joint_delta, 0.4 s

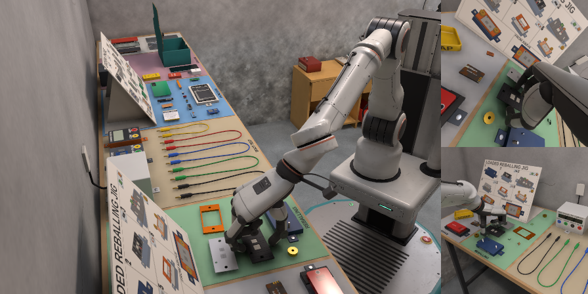R joints -6 17 96 -47 47 46, 721 9 10, 1 -1 -100, 86 -51 2, 35, tips 22 27 163, 22 105 165, 9 62 106, -14 57 94, -30 55 84. Torso joints 278. Base. Camera 1254 452 721, -59 -61 -53, -70 71 -4

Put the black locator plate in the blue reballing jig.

R500501502500496503491t501509492i502493492m500500500r500500501l500500500 B500500500
